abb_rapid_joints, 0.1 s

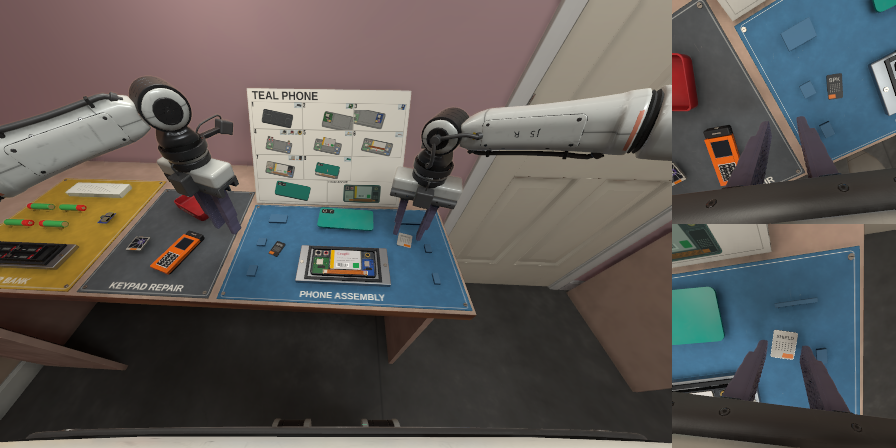R joints 106 31 -119 87 -74 70 -111, 513 -182 40, 0 0 -100, -33 -95 0, 45. L joints 86 48 -81 95 88 -96 25, 492 251 89, 0 0 -100, -38 -93 0, 36. Torso joints 348. Base. Head 0 48. Camera 149 0 472, 67 0 -74, 0 -100 0
T_ROB_R: MoveAbsJ [105.9,31.2,-119.5,87.3,-74.3,70.3,-111.3], vmax, fine, tool0;
T_ROB_R: g_MoveTo 45.2;
T_ROB_L: MoveAbsJ [86.0,47.5,-81.2,94.8,87.9,-95.9,24.7], vmax, fine, tool0;
T_ROB_L: g_MoveTo 36.0;
Set_torso [347.8];
Set_base [0.0,0.0,0.0];
Set_head [0.1,48.0];

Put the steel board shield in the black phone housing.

T_ROB_R: MoveAbsJ [105.3,31.0,-119.7,87.0,-74.6,69.8,-111.2], vmax, fine, tool0;
Set_base [0.0,-0.1,0.0];
